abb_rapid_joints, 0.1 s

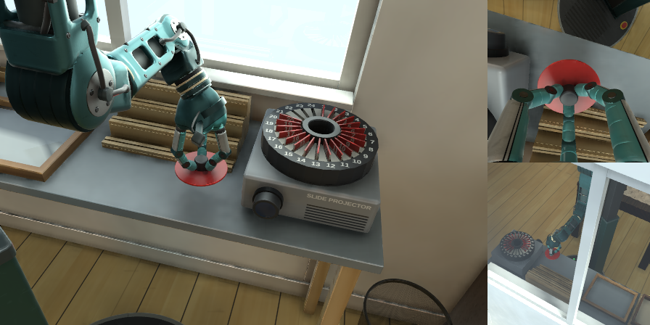R joints -29 -11 98 -39 -96 -78, 304 43 94, 1 0 -100, -27 96 0, 21, tips 0 -18 152, 16 10 152, -16 9 152. Torso joints 838. Base. Camera -99 -412 591, 59 50 -63, 69 -72 7
MoveAbsJ [-28.7,-10.7,98.2,-39.2,-96.0,-78.2], vmax, fine, tool0;
g_MoveTo 20.7;
Set_thumb [0.0,-18.5,151.6];
Set_index [16.5,9.5,151.7];
Set_middle [-15.9,9.2,151.8];
Set_torso [838.3];
Set_base [0.0,0.0,0.0];

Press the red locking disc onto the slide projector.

MoveAbsJ [-27.7,-10.8,110.5,-40.7,-104.9,-87.0], vmax, fine, tool0;
g_MoveTo 6.2;
Set_thumb [0.0,4.0,138.8];
Set_index [-12.3,-7.1,131.0];
Set_middle [12.0,-6.7,131.9];
Set_base [0.1,0.0,0.0];
